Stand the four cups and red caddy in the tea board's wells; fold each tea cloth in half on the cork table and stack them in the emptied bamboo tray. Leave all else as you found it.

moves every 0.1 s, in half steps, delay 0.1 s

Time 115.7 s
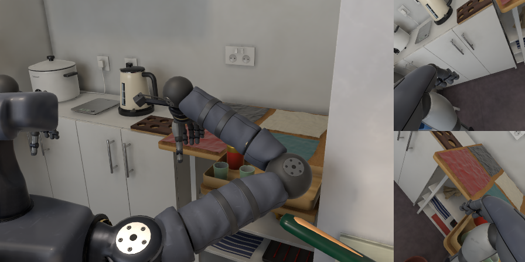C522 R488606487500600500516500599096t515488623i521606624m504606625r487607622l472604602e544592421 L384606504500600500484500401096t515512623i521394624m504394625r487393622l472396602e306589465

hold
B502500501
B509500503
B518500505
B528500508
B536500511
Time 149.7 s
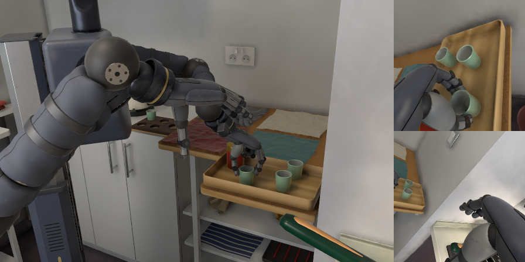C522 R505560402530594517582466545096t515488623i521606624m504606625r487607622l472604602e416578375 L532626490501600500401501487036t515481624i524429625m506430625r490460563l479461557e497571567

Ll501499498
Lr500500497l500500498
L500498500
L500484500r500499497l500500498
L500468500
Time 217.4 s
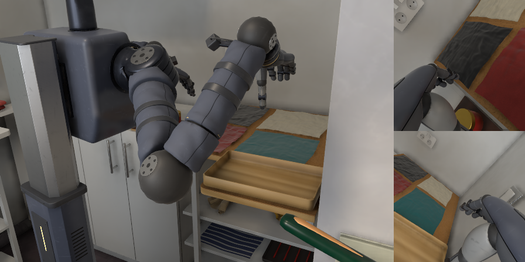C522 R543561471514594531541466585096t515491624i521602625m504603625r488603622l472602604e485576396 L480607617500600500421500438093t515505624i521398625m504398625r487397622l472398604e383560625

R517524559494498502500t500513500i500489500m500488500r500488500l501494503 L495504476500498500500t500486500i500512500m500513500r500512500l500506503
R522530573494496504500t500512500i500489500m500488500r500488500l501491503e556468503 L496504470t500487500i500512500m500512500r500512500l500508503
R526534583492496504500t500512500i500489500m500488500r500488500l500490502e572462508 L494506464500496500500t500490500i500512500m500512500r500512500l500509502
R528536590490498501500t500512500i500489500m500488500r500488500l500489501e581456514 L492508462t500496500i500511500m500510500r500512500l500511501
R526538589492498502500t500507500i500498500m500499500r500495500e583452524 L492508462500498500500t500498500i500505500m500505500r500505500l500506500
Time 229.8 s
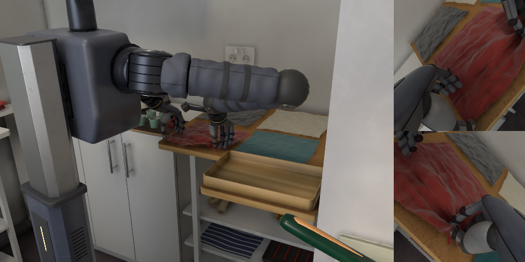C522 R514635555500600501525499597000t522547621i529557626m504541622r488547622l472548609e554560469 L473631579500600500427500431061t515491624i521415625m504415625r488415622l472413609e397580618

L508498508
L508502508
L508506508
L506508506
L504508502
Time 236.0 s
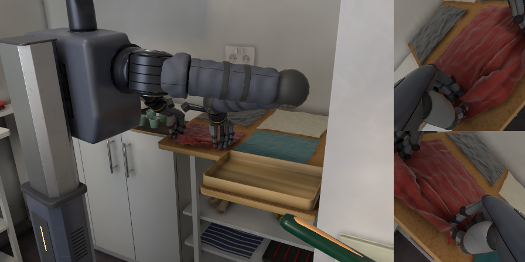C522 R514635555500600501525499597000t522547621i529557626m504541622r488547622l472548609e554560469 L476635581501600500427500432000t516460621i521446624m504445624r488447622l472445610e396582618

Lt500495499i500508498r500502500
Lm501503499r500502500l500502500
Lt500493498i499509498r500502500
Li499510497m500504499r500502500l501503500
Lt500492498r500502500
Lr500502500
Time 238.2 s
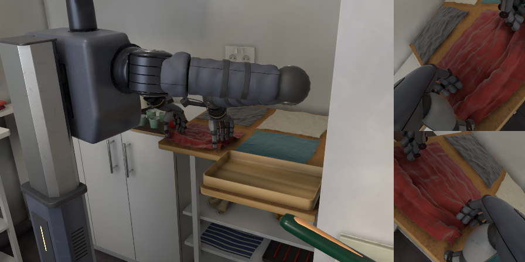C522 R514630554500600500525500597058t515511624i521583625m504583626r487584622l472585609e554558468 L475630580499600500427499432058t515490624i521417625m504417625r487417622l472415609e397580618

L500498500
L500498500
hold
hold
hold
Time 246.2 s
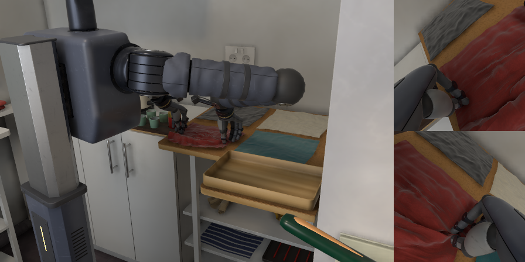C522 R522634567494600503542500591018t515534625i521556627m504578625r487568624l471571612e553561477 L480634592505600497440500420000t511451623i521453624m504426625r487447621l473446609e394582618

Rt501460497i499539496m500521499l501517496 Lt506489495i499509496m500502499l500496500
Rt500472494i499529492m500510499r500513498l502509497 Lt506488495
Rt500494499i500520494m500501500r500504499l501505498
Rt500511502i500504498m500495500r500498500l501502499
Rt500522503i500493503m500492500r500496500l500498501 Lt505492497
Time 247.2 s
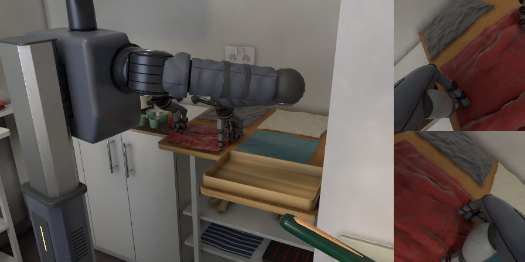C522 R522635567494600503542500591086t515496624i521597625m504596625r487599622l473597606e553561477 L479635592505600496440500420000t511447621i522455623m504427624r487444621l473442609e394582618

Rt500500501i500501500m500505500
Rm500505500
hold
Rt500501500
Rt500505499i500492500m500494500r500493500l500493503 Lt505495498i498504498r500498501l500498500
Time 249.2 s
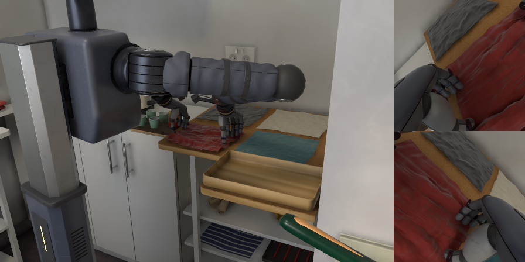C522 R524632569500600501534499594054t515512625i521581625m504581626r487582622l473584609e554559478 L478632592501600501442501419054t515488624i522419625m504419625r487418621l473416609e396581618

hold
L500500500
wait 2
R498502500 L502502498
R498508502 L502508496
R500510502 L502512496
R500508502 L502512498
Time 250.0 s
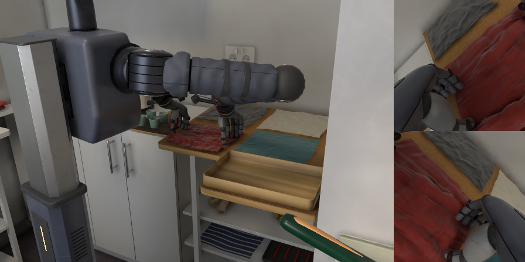C522 R523634569500600501534499594054t515512625i521581625m504581626r487582622l473584609e553560478 L479633592501600501442501419054t515488624i522419625m504419625r487418621l473416609e397582617

R500506500 L500508500
R500506500 L500504500
hold
R500504498 L500504500
L500506500
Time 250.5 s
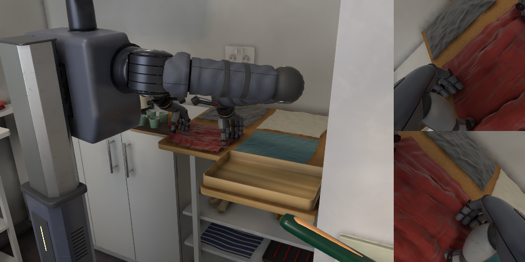C522 R523635569500600501534499594054t515512625i521581625m504581626r487582622l473584609e553560479 L479635592501600501442501419054t515488624i522419625m504419625r487418621l473416609e397583617

R500506500
L500508500
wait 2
Rt500505500i500495500m500495500r500495500l500495500 Lt500495500i499505500m500505500r500505500l500504500
L500506500
R500508500i500495500m500494500r500495500l500496500 Li500505500r500505500l500504500
Ri500495500m500494500r500494500l500495500 Lt500495500i500505500m500505500r500505500l500504500
R502506500i500495500m500494500 L500508502i500506500m500505500r500505500l500504500
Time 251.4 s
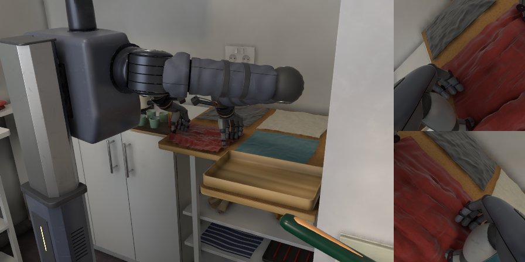C522 R523635569500600501534499594048t514513625i521576625m504577626r487577622l473578609e553561479 L479635592501600501442501419050t514487624i521424626m504421625r487423622l473420609e397583617

Rt501500500i500495500m500494500r500494500l500496500 Lt501499500i500506500m500505500r500505500l500504500
Ri500495500m500494500r500494500l500495500 Li500506500m501505500r500505500l500504500
R502508498i500495500m500494499r500494500 Li500506500m501501500r500505500l500504500
Ri500495500m500493499r500494500l500495500 Li500506500r500505500l500504500
Ri500495500m500499499r500494500l500495500 L498506500t500498500i500507500r500505500l500505500
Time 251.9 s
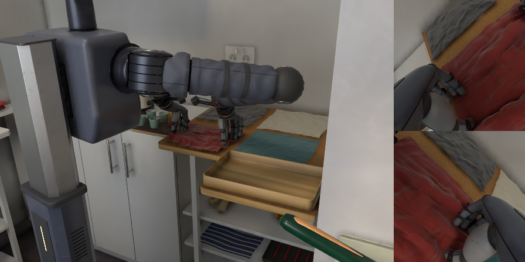C522 R523635569501600501534499594042t515512624i521567625m504571626r487567622l473571609e553561479 L479635592501600501442501419046t515488624i521431626m504423626r487432622l472427609e397583617

Ri500494500r500494500l500495500 Li500503499r500502500l500505500
Ri500494500r500494500l500495500 L498508500t500493499i500506498m500503499r500501500
R500508498i500493499r500494500l500495500 Lt501488499i500508498m500504499l500502500
Rt500505500i500497499r500500499l500498500 Lt501487499i500508498
Rt500510499i499494498m500498500l500499500 Li500506499m500503500r500501500l500501500
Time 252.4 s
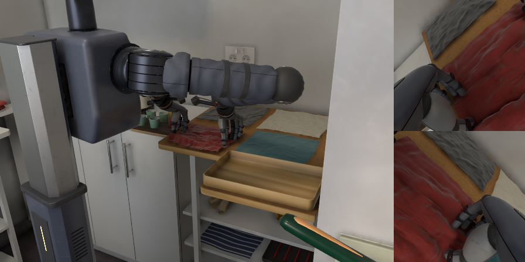C522 R523635569501600502534498594040t515512625i521564626m504572625r487558622l473563609e553561479 L479635592501600501442501419038t515484624i521436625m504426625r487435622l472433609e397583617

Rt501514499i499493498m500497500 Lt501489499i499505499m500503500r500502500l500502500
Rt501514498i500494498m500497499l500499500 Lt500491499i499505499m500503500r500503500l500503500
Ri500496499m500497499r500499500l500498500 Lt500492499i500506499m500503500r500504500l500504500
Rt501513499i500497500m500497500r500498500 Lt500493499m500503500
Rt501510499l500498500 Lt500493499i500504500m500503500r500503500l500503500
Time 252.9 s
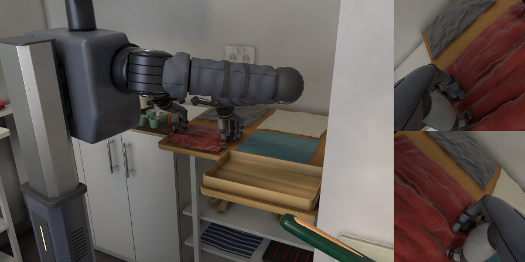C522 R523635568500600501534500594027t515520624i521555624m504568624r487560621l472561609e553561479 L479635591501600501442501419024t515476624i521443624m504431624r487439622l472437609e397583617

Rt501510499i500497500m500498500r500498500l500498500 Lt500493499i500503500m500503500r500503500l500503500
Rt501511499i500497500m500497500r500497500l500497500 Lt500493499i500503500r500503500
Ri500497500m500497500r500497500 Lt500492499i500503500m500503500r500503500l501503500
Rt501512498i500497499m500497500r500497500l500497500 Li500503500m500503500
Rt501513498i500497499m500497500r500497500l500497500 Lt500493499i500504500m500503500r500503500l500503500
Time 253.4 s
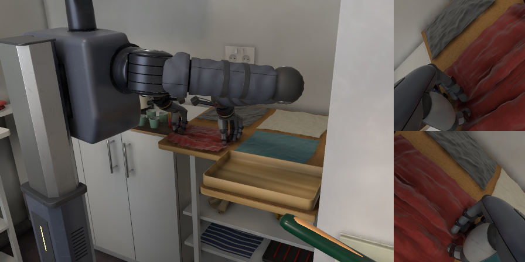C522 R523635568500600500534500594020t514523624i521551624m504564625r487556621l472558609e553561479 L479635591501600501442501419016t515471623i521447624m504434625r487443622l472441609e397583617

Ri500497500m500497500r500497500 Lt500493499i500504499m500504500r500503500l500503500
Rl500498500 Li500504499m500504500r500503500l500503500
Rt501511498i500497500m500498500r500498500l500498500 Lt500496499i499504499m500504500r500503500l500503500
Rt501511498i500496499m500497499r500497500l500497500 Lt500496499i499504499m500504499
Rt501511498 Lt500496499i500504499m500504499r500502500l500502500
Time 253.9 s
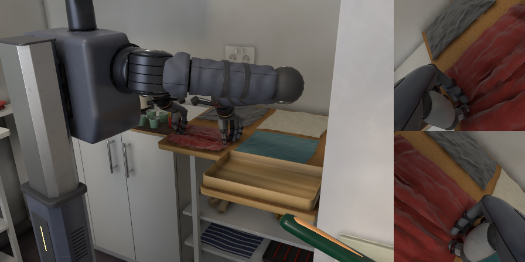C522 R523635569500600501534499594012t515527624i521548624m504560625r487552621l472554609e553561479 L479635592501600501442501419007t516465623i521450624m504437625r487447622l472445610e397583617

Ri499496499m500497500r500497500l500498500 Lt500496499i500505499m500504499r500502500l500502500
Rt501509498 Lt500495499
Rt501510498i499496499m500498500l500498500 Lt500494498i499506498m500502500l500502500
Rt502515496i500493497m500496499r500498500l500498500 Lt501489497i499509497m500503500r500502500
R502504500t502516496i500492497m500495499l501498500 Lt501488496m500503499
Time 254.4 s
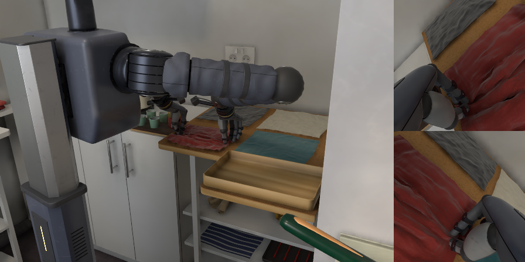C522 R523635569500600501534499594006t515531624i520546624m504557625r487549621l472551609e553561479 L479635592501600501442501419002t516464623i521451625m504442624r487450622l472448610e397583617

Rt502517495i499492497 L500504500t501488496i499510496m500503499r500502500l501501500
Rt501518495m500497499 Lm500503500r500502500l501502500
Rm501497499l500499500 Lt501491497m500502500
R504504502 Li499509496m500502500
Lt502490497i499510496
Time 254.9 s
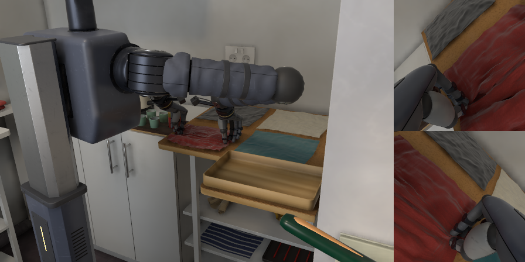C522 R523635569500600501534499594002t515533624i520547624m504552623r487547621l473549609e553561479 L479635591501600501442501419000t515460622i521453625m504445624r487453622l473450610e397583617

hold
Lm500502499
R504500502 L500502504
R504496504 L500498504t502490497
R506488506 L502490506
R504482504t502517494 L502482506m500502500
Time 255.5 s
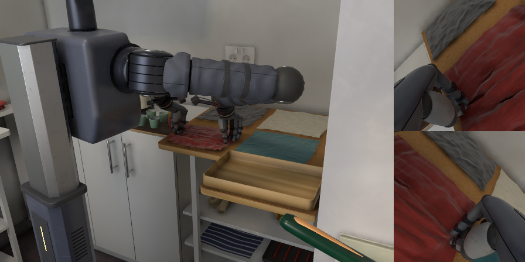C522 R524634570500600501534499594001t515533624i520547624m505552624r487547621l473549609e553560479 L479634592501600500442501419000t514459622i521452625m504446624r487453622l473451610e397583617

R502478504 L502478506m500502500
R502476504 L502476504t503490496
R502480506 L504480504
R502488504 L502488504
hold
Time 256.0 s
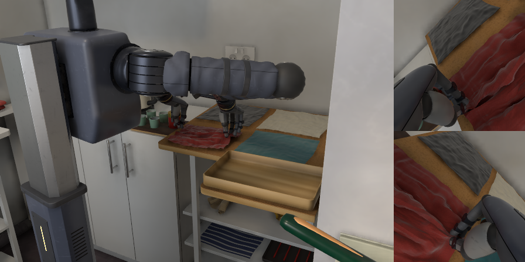C522 R524629571500600501534499594001t515533624i520547624m505552624r487547621l473549609e554558479 L480629593501600500442501419000t513458622i521453625m504448624r487453622l473451610e397580618

Li499506497r500496500l500496500
hold
Lt503493498i500504498m500499500r500495500l499495500
R500500500 L500500498500502500500t502507501i501491501m500489501r499487501l498490501
L500500494500504500500t502522503i501478502m500481502r500482501l498480501
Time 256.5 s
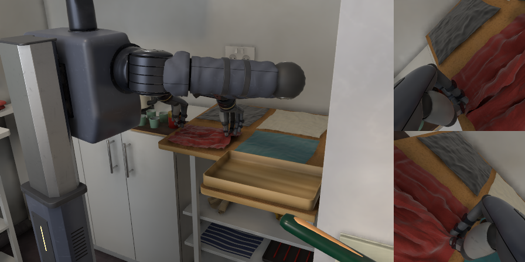C522 R524628571500600501534499594001t515533624i520547624m505552624r487547621l473549609e554558479 L480629593501600501441501419000t514458622i521449625m504445624r487445622l472444610e397580618

L500500492502506498500t501527502i501477501m500478501r501481500l500480500
L503500490502506498500t500520501i500480499m500485500r501488499
L501502488502508498500r500490499l502491499
L501506488502508498500i499495499
L501510490r500496500
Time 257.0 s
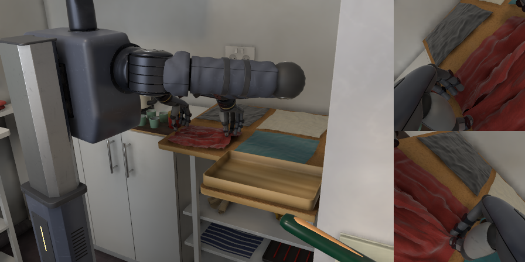C522 R524628571500600501534499594001t515533624i520547624m505552624r487547621l473549609e554558479 L480629591502600502436503423047t515484624i521422625m504423625r487423622l473421610e397581618

L502512492
L500512494
L500508496
hold
hold
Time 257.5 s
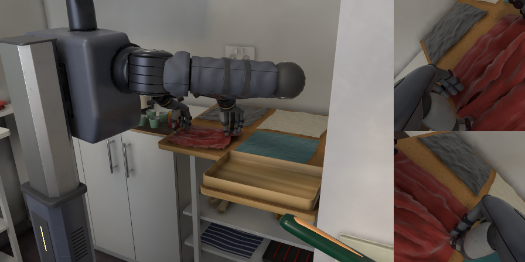C522 R524628571500600501534499594001t515533624i520547624m505552624r487547621l473549609e554558479 L481631590502600502436503423048t515485624i521422625m504423625r488422622l473420610e398582617

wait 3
L500504500
L500512500
L500516500
L500516500
L500508500
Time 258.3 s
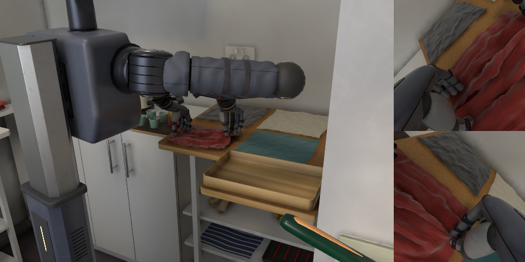C522 R524628571500600501534499594001t515533624i520547624m505552624r487547621l473549609e554558479 L481634590502600502436503423048t515485624i521422625m504423625r488422622l473420610e397584617

L500500500
L500500500
L500504500
L500506500
L500506500
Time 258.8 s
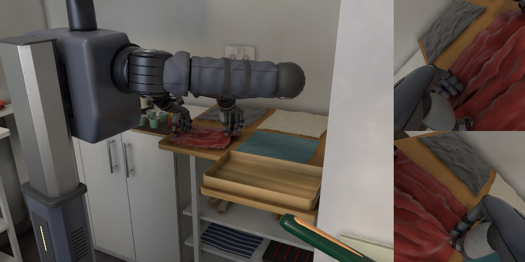C522 R524628571500600501534499594001t515533624i520547624m505552624r487547621l473549609e554558479 L481635590502600502436503423048t514485624i521422625m504423625r488422622l473420610e397584616

Lt501499501
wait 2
Lt501491500i500508500m500508500r500508500l500506500
Lt501488500i500512500m500511500r500512500l500510500
Lt501487500i500512500m500512500r500512500l500510500
L500506504t501497499i500502500m500501500r500505500
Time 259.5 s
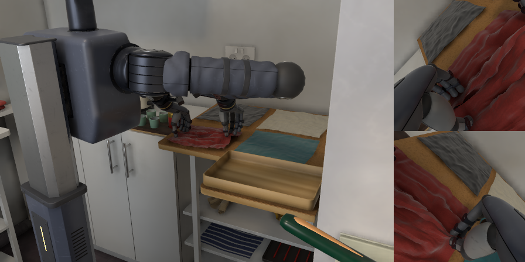C522 R524628570500600501534499594001t515533624i520547624m505552624r487547621l473549609e554558479 L481634589502600502436503423037t514483625i521431625m504431625r488431622l473428610e397584616

Lt502483496i500505498m500502499r500504500l500506500
Lt503471492i499511497m500505498r500504500l500505500
Lt504464488i499515495m500509497
Lt503477492
Lt501488496i500509498m500506499r500503500l500503500
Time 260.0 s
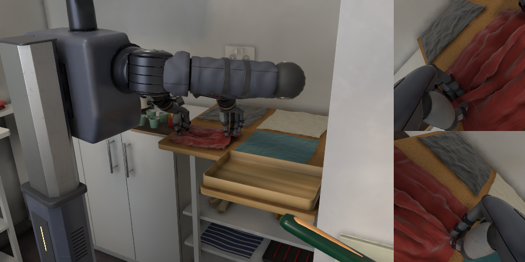C522 R524628571500600501534499594001t515533624i520547624m505552624r487547621l473549609e554558479 L481635590502600502436503423000t516456618i520442623m504440623r488438622l472436610e397584616

L498502498i500510497r500503500l500503500
L500504500t502488495i500512496m500504499r500504500l500504500
L500508500t501487495i500513496m500505499r500504500l500504500
Lt501490497i500511497m500504500
Lt500492498i499510498r500502500l500503499
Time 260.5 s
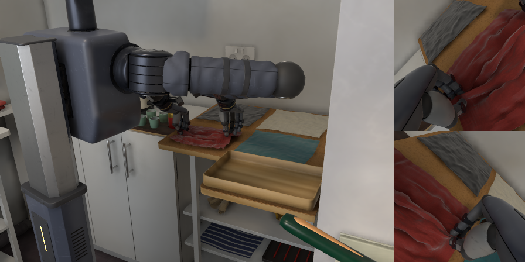C522 R524628571500600501534499594001t515533624i520547624m505552624r487547621l473549609e554558479 L481635590503600503436504423000t517456619i521442624m504443623r488443622l472440610e397584616

Lt500496499i499508498r500503500l500503500
Lt499499501i500506499m500502500l500503500
Lt499502501i500504499m500501500r500503500
Lt499503501
Lt499502501i500502500r500502500l500502500
Lt500503501m500500501
